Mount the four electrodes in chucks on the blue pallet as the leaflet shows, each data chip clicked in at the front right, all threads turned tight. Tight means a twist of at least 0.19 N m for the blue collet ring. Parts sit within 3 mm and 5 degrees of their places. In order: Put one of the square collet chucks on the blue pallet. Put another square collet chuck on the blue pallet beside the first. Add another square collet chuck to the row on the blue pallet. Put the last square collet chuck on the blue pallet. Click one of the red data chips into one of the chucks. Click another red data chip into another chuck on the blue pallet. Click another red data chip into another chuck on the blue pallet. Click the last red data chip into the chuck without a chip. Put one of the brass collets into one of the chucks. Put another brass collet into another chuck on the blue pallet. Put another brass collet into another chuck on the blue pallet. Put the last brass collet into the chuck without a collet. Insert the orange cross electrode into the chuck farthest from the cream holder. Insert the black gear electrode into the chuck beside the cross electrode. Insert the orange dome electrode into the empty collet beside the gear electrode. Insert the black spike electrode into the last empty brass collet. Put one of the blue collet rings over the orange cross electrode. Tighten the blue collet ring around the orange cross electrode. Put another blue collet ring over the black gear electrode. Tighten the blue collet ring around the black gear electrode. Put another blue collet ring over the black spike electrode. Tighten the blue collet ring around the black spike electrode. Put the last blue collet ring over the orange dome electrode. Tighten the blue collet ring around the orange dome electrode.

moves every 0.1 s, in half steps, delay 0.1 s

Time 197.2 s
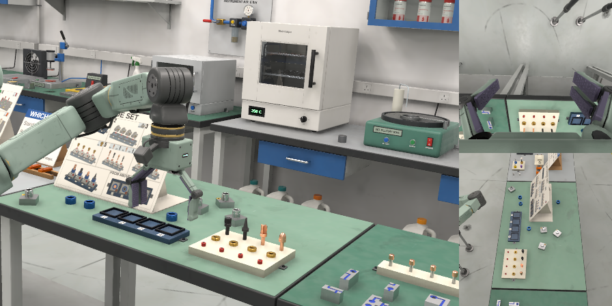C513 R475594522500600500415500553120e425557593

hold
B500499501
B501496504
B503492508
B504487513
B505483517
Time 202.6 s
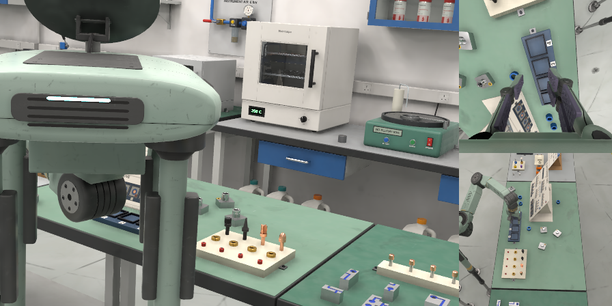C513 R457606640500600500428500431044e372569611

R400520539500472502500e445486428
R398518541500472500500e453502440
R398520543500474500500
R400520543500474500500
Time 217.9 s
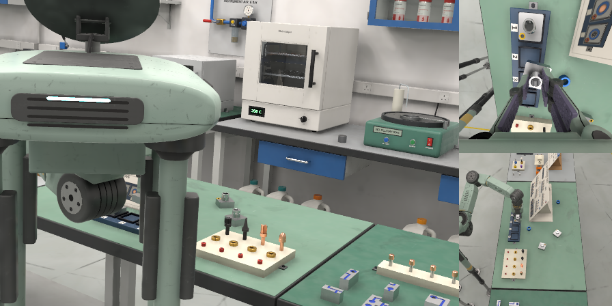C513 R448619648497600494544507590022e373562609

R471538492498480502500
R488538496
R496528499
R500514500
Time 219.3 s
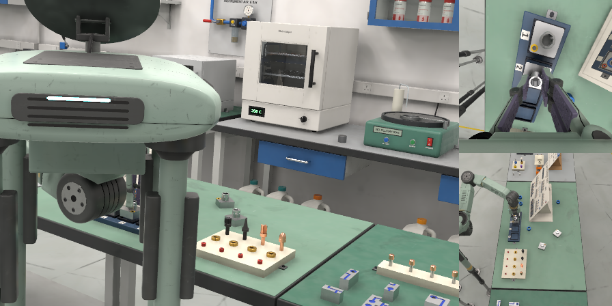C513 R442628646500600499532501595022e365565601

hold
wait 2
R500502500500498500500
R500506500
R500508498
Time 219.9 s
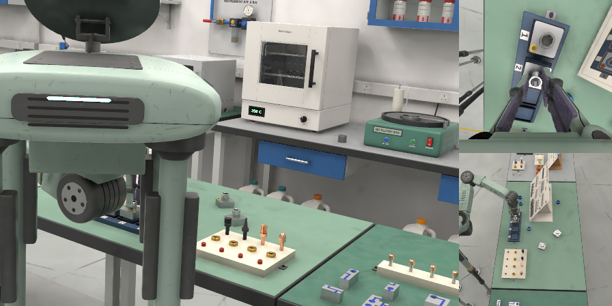C513 R442629646500600500531501595022e364565600

R500508498
R500508500
R500506500
hold
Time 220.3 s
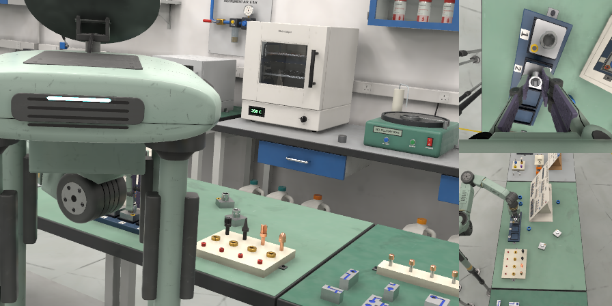C513 R442631646500600500531501595022e364566601

hold
R500498500
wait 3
R500500500500500500511
hold
hold
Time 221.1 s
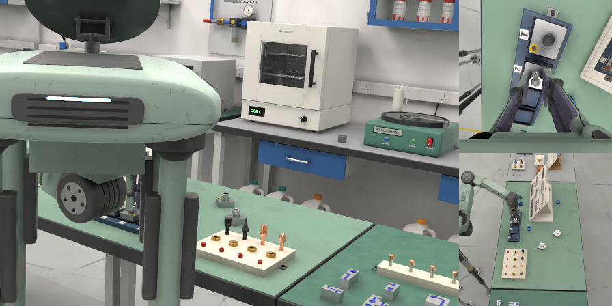C513 R442631646500600499531501595028e364566601

hold
hold
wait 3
R500480500
R504458501
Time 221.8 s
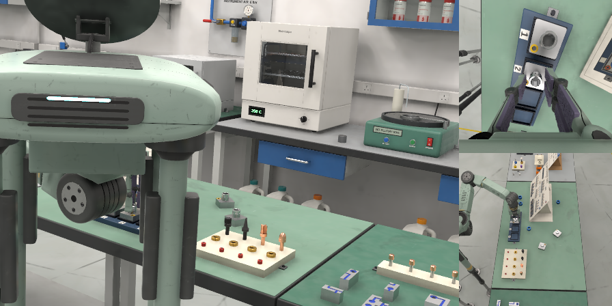C513 R442631646500600499531501595033e364566601

R518452504502510500500
R535460511502526500511
R562474518500546500500
R584488523498562500500
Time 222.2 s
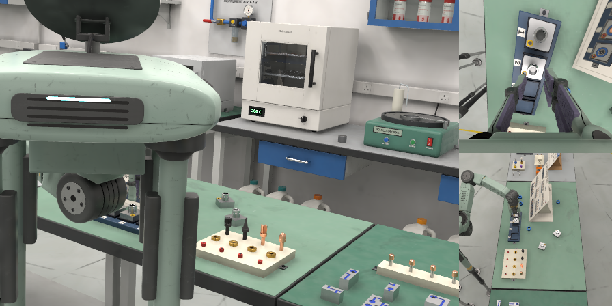C513 R446622647500600500539500592033e367563603

R599500527500572500500
R603506529500576498500e580526581
R604506536500578498500e587530578
R601506545500578500500
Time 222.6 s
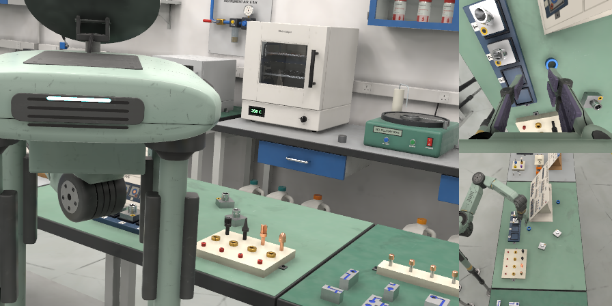C513 R468621653500600499583500556044e387567623

R596508555502578500500
R587506564502578498500
R577506575502578498500
R570506586502580498500
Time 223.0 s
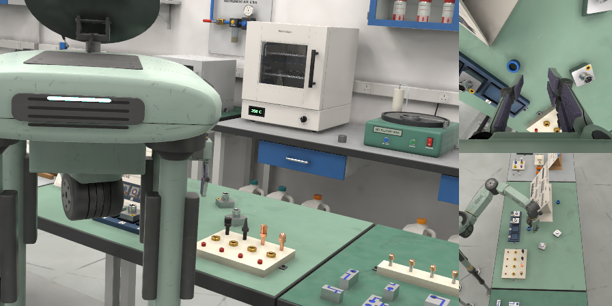C513 R486622664499600499600501509044e402571632

R559508592502578498500
R550508597502576498500
R544506596502572498500
R541506592502570498500
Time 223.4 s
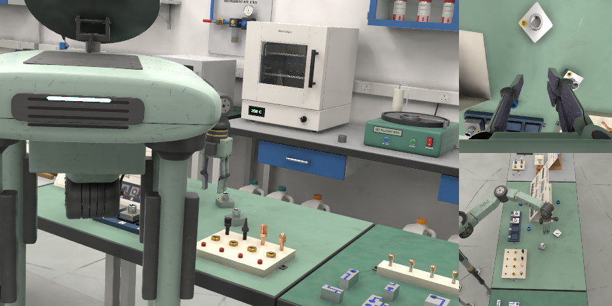C513 R499624683500600499588500452044e422576638

R532510577504558499500
R524516562504546499500
R515522542504530499500
R507522523504516501500
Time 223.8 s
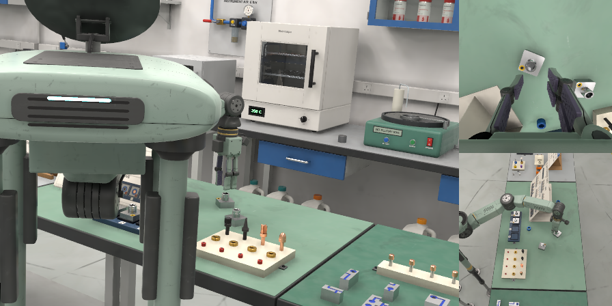C513 R507627700500600499557499418044e443579640

R500514512
hold
hold
hold
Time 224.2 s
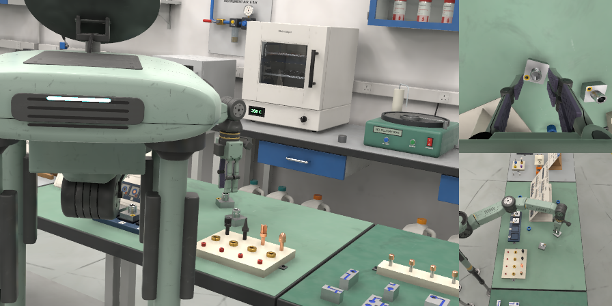C513 R508629702500600500553500415044e443580640

R500508500
R500518500
R500526500
R500526500
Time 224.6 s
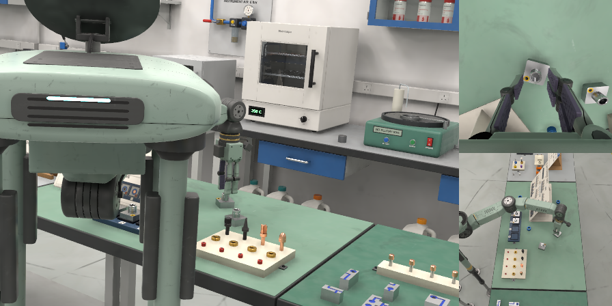C513 R508632702500600500553500415044e443582640

R500522500
R500514500
R500508500
hold
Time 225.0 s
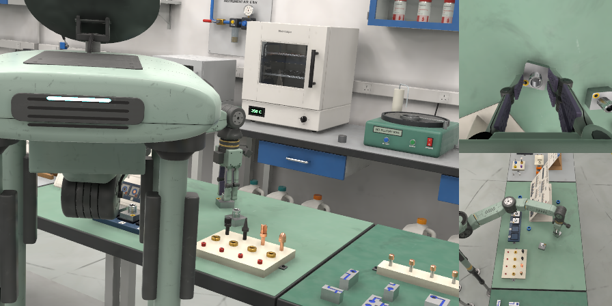C513 R508636702500600500553500415044e442583640

hold
R498500500500500500469
hold
hold
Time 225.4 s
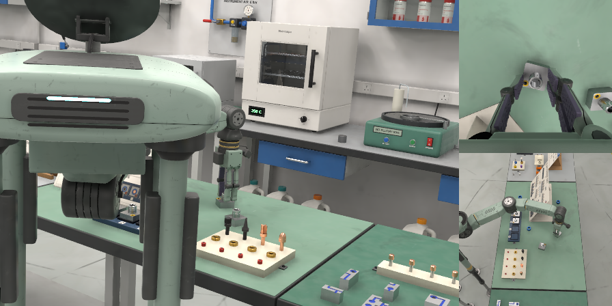C513 R508636702500600500553501415042e442583640

hold
hold
hold
hold
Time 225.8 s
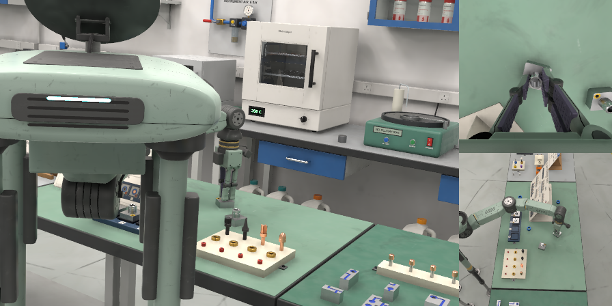C513 R508636702500600500553500415022e442583640

hold
hold
hold
R500478500
R498458498
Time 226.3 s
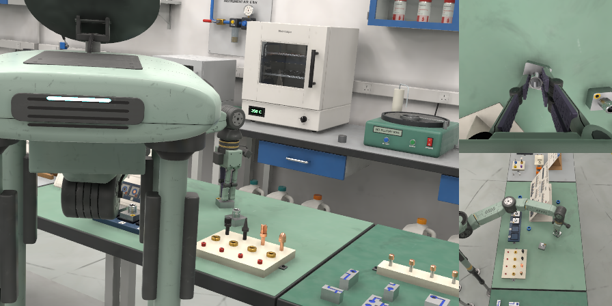C513 R508636702500600500553500415022e442583640

R490448487
R478454469
R460468448
R446478433
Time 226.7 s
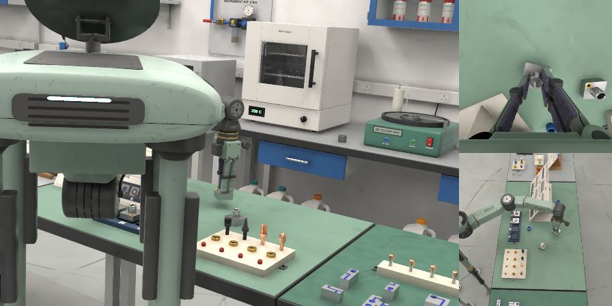C513 R505628699500600501553501415022e438579640

R437484423498498500500
R440486422496488499500
R441488426496454499500e414496481
R445488428498420500500
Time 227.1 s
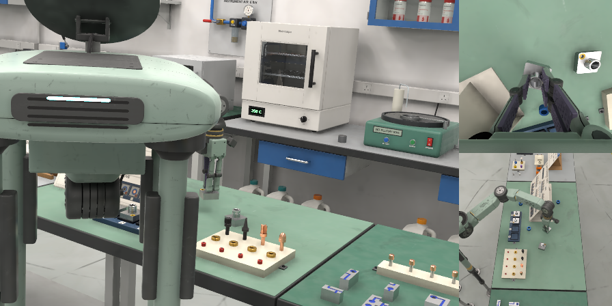C513 R493624683500600501556501417022e416576638

R446488431498404500500
R444488430498400500500
R444488430498400500500
R444488430498398500500
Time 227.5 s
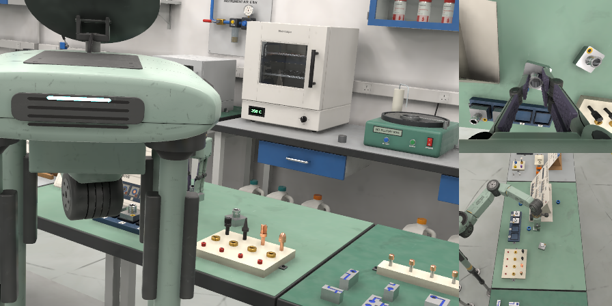C513 R480622667500600501597500476022e396571629

R446486431498400500500
R446488431498402500500
R444488430498398500500
R446490431498400500500e442492450
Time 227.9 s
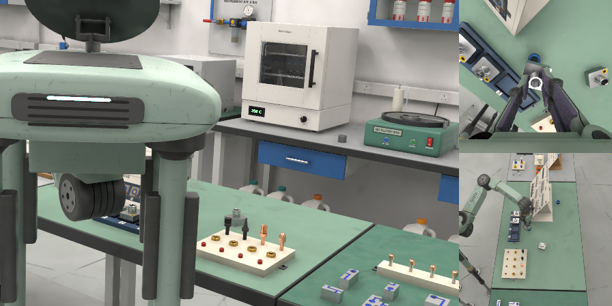C513 R470620654500600501592500539022e385565621

R450498435498404500500e445506455
R455512442498414500500e452496451
R467524457498438500500
R481534475498466500500
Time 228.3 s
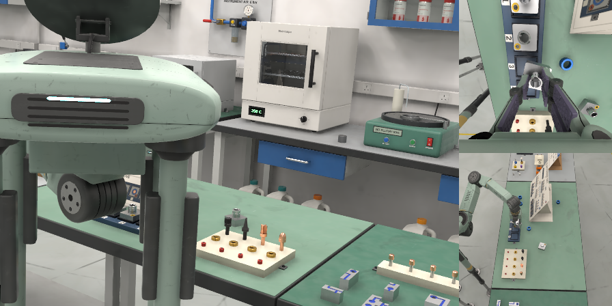C513 R458622639500600501541499591022e372563608

R491536491498484500500
R498526498
R500514498
hold
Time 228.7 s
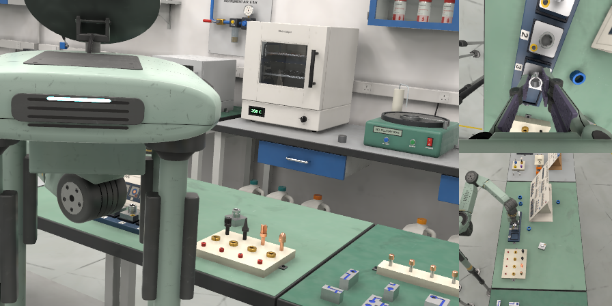C513 R456629637500600500531500595022e371564607

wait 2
R500498502
R500500502500498500500
R500504500
R500506500
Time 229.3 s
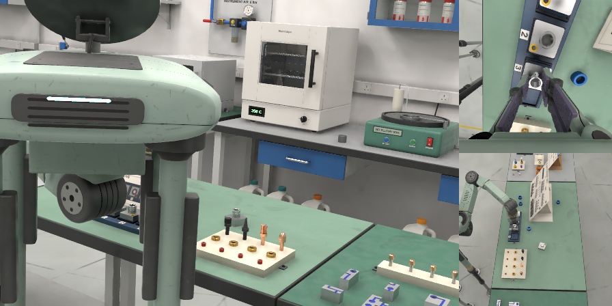C513 R456629637500600500531500595022e371564607

R500506500
R500506498
R500506500
R500506500
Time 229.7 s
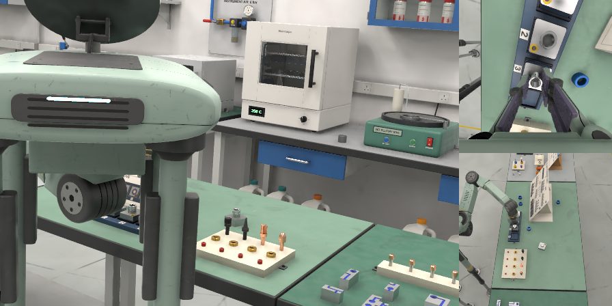C513 R456631637500600500531500595022e371565608

R500504500
hold
hold
R500498500
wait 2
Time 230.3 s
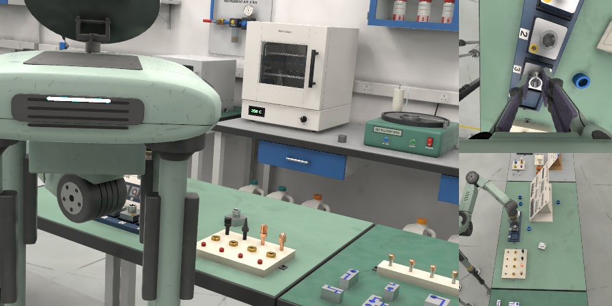C513 R456632637500600500531500595022e371565608

hold
R500500500500500500511
hold
hold
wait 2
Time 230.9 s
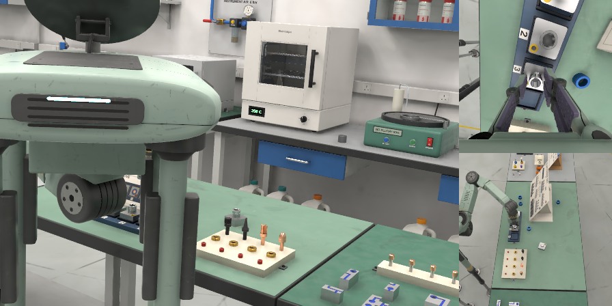C513 R456632637500600500531500595033e371565608

hold
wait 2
R500480500
R502460500
R512452504502504500500
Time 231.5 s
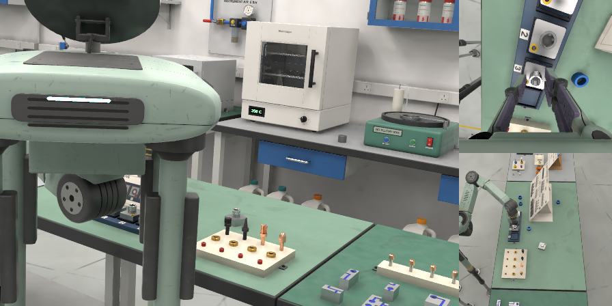C513 R456629637500600500531500595033e371565608

R525454511500508500511
R550468523500514502500
R573484532500520500500e564514567
R590498538500524500500e576540582
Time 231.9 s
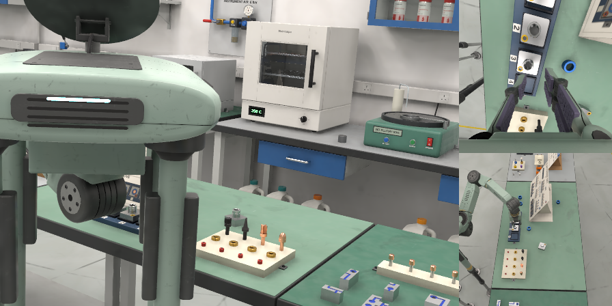C513 R464621640500600500538500592033e376560611

R596508541500526500500e585534576
R598510541500528500500e589516562
R600510541502528500500e594512554
R598510541502528498500
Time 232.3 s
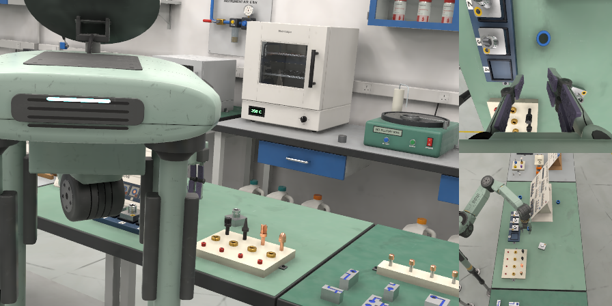C513 R484622649500600499555501583044e394566627

R598510541502528498500
R592510540502526498500
R588510538502524498500
R573512532502520498500
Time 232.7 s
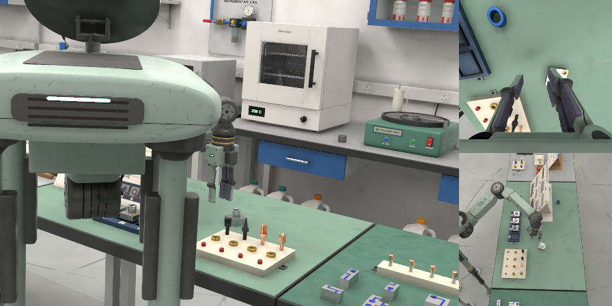C513 R505624657500600499571501571044e415569635

R557516526502516498500
R536520517502510498500
R517522510502506500500
R505514505
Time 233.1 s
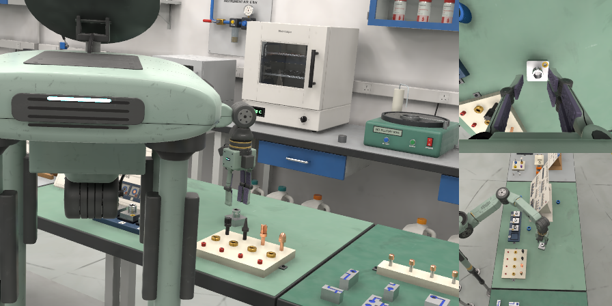C513 R515628661499600500578501563044e428572638

R502506502
R500502500500500498500
hold
hold
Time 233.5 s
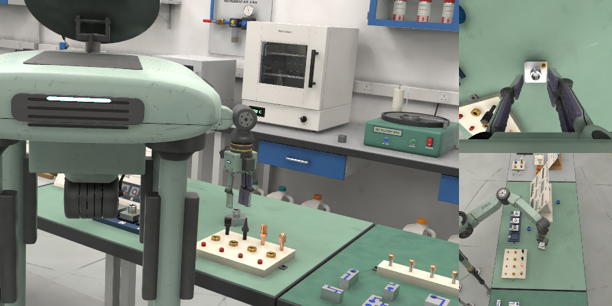C513 R516629662500600500578500562044e429573638

R500508500
R500518500
R500526500
R500526500
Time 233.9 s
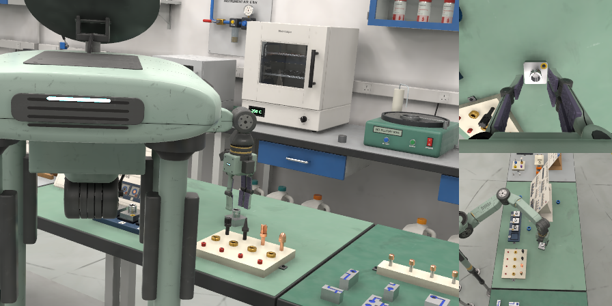C513 R516632662500600500578500562044e429574639

R500520500
R500514500
hold
hold
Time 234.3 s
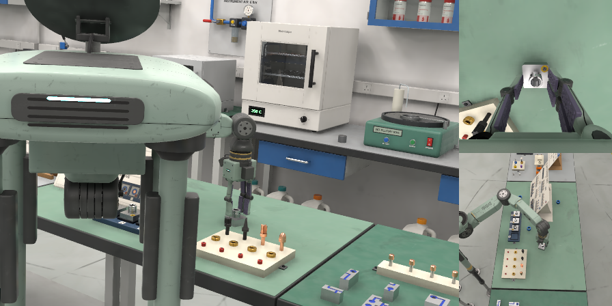C513 R516636662500600500578500562044e428576639

R500500500500500500469
hold
hold
hold
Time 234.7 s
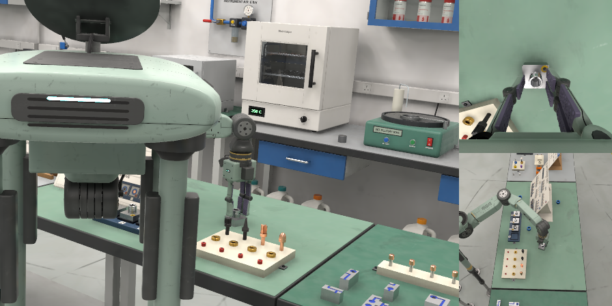C513 R516636662500600500578500562031e428576639

hold
hold
hold
hold
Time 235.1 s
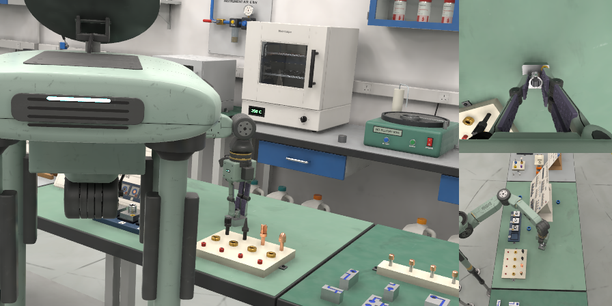C513 R516636662500600500578500562023e428576639

hold
hold
R500484500
R500462500
R500436500
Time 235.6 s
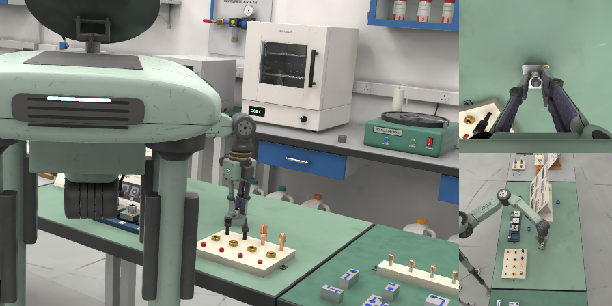C513 R516634662500600500578500562022e428575639

R500420500
R500416500
R500422500e509472491
R500434500
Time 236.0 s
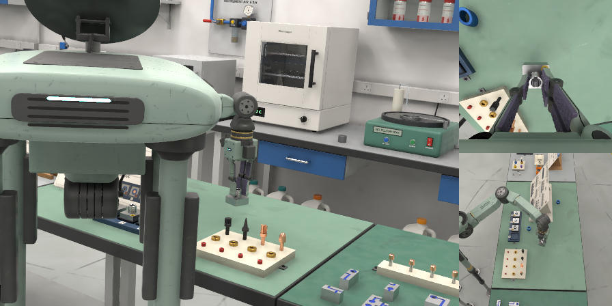C513 R516616662500600500578500562022e430567637

R500446500
R502460500
R502472500
R500484500
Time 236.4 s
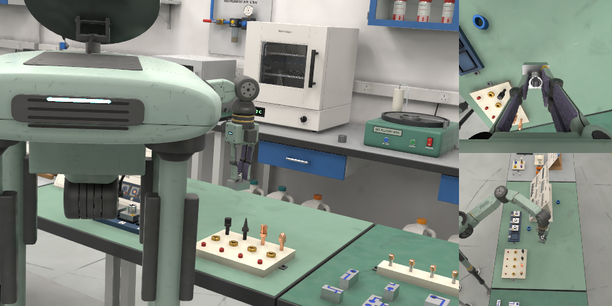C513 R516607662500600500578500562022e431563635

hold
hold
hold
B498501497
B490506487
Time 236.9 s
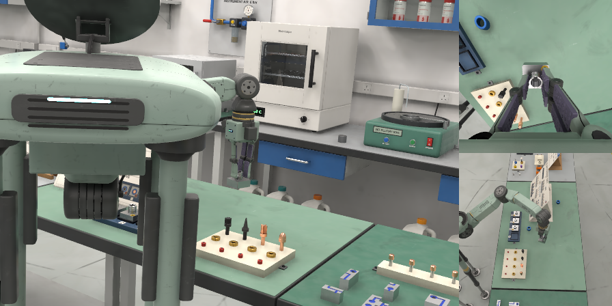C513 R516607662500600500578500562022e432563635

B480513473
B470520458
B461525447
B455530438
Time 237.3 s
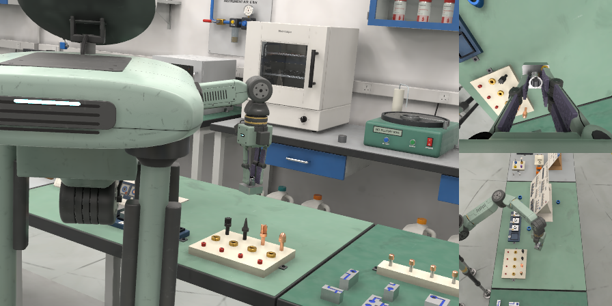C513 R529607640500600500585500553022e442563623

B451533432
B449535428
R498498500 B448536427
B451534431
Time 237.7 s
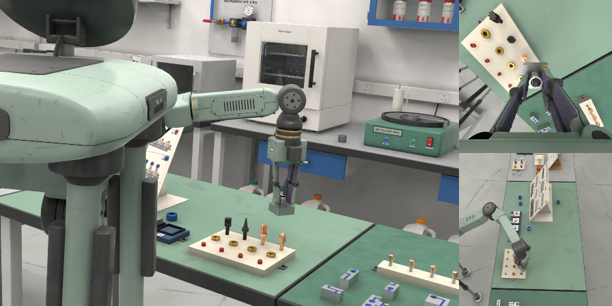C513 R545607595500600500594500534022e457563597

B454531436
B461525446
B468520456
B478514469
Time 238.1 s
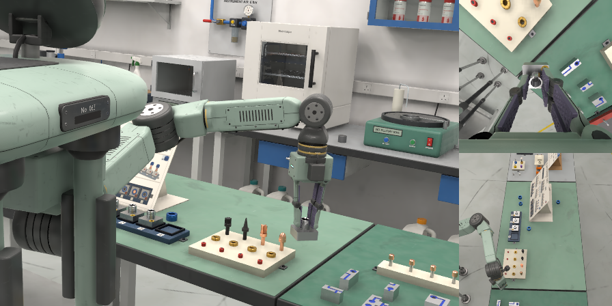C513 R551607561500600500598500519022e463563579

B489508484
hold
hold
hold
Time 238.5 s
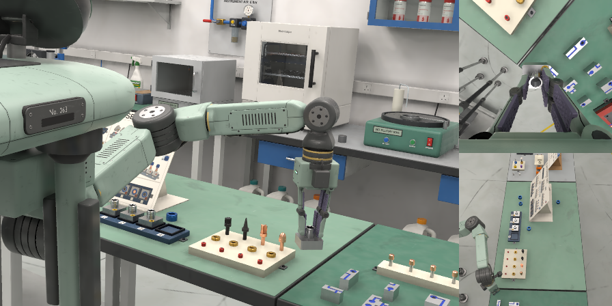C513 R552607552500600500599500515022e465563571

hold
hold
hold
hold
R484500514500512500500
